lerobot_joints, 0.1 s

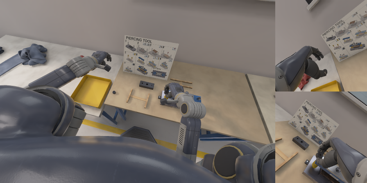R joints 23 -14 -33 130 1 -66 -3, 401 -97 176, 23 16 -96, 95 17 26, 18, tips 15 29 124, 24 62 125, 6 62 125, -10 43 56, -22 42 50. L joints 91 74 -99 125 29 -50 53, 470 312 252, 34 2 -94, -94 -6 -35, 43, tips 15 -18 124, 24 -75 126, 6 -75 126, -10 -40 66, -21 -39 59. Torso joints 712. Base. Head 14 62. Camera 94 18 694, 45 11 -88, 24 -97 0
{"right_j1.pos": 23.5, "right_j2.pos": -14.5, "right_j3.pos": -33.3, "right_j4.pos": 130.3, "right_j5.pos": 1.5, "right_j6.pos": -66.4, "right_j7.pos": -3.2, "right_grip.pos": 19, "right_thumb_x.pos": 15.1, "right_thumb_y.pos": 28.8, "right_thumb_z.pos": 124.3, "right_index_x.pos": 23.7, "right_index_y.pos": 62.0, "right_index_z.pos": 125.5, "right_middle_x.pos": 5.8, "right_middle_y.pos": 62.5, "right_middle_z.pos": 125.3, "right_ring_x.pos": -10.1, "right_ring_y.pos": 43.1, "right_ring_z.pos": 55.9, "right_little_x.pos": -22.0, "right_little_y.pos": 42.2, "right_little_z.pos": 50.5, "left_j1.pos": 91.2, "left_j2.pos": 73.8, "left_j3.pos": -99.0, "left_j4.pos": 124.6, "left_j5.pos": 29.0, "left_j6.pos": -50.0, "left_j7.pos": 53.4, "left_grip.pos": 45, "left_thumb_x.pos": 14.8, "left_thumb_y.pos": -17.7, "left_thumb_z.pos": 124.3, "left_index_x.pos": 23.8, "left_index_y.pos": -75.5, "left_index_z.pos": 125.5, "left_middle_x.pos": 6.1, "left_middle_y.pos": -75.4, "left_middle_z.pos": 125.6, "left_ring_x.pos": -9.9, "left_ring_y.pos": -39.9, "left_ring_z.pos": 65.7, "left_little_x.pos": -21.4, "left_little_y.pos": -38.9, "left_little_z.pos": 59.3, "t1.pos": 711.7, "forward.pos": 0.0, "left.pos": 0.0, "turn_left.pos": 0.0, "pan.pos": 14.2, "tilt.pos": 62.0}

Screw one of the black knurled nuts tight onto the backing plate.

{"right_j1.pos": 28.5, "right_j2.pos": -3.2, "right_j3.pos": -28.0, "right_j4.pos": 130.8, "right_j5.pos": 7.9, "right_j6.pos": -81.6, "right_j7.pos": -3.4, "right_grip.pos": 4, "right_thumb_x.pos": 15.9, "right_thumb_y.pos": 40.4, "right_thumb_z.pos": 121.4, "right_index_x.pos": 22.8, "right_index_y.pos": 56.6, "right_index_z.pos": 123.6, "right_middle_x.pos": 5.7, "right_middle_y.pos": 57.6, "right_middle_z.pos": 123.4, "right_ring_x.pos": -10.2, "right_ring_y.pos": 43.3, "right_ring_z.pos": 55.7, "right_little_x.pos": -21.7, "right_little_y.pos": 42.2, "right_little_z.pos": 50.4, "left_j1.pos": 91.1, "left_j2.pos": 73.8, "left_j3.pos": -99.0, "left_j4.pos": 124.7, "left_j5.pos": 29.0, "left_j6.pos": -50.1, "left_j7.pos": 53.4, "left_grip.pos": 45, "left_thumb_x.pos": 14.3, "left_thumb_y.pos": -17.0, "left_thumb_z.pos": 124.3, "left_index_x.pos": 23.8, "left_index_y.pos": -75.5, "left_index_z.pos": 125.5, "left_middle_x.pos": 6.1, "left_middle_y.pos": -75.4, "left_middle_z.pos": 125.6, "left_ring_x.pos": -9.9, "left_ring_y.pos": -40.3, "left_ring_z.pos": 65.5, "left_little_x.pos": -20.9, "left_little_y.pos": -39.0, "left_little_z.pos": 59.1, "t1.pos": 711.7, "forward.pos": -0.1, "left.pos": 0.0, "turn_left.pos": 0.0, "pan.pos": 14.2, "tilt.pos": 61.9}
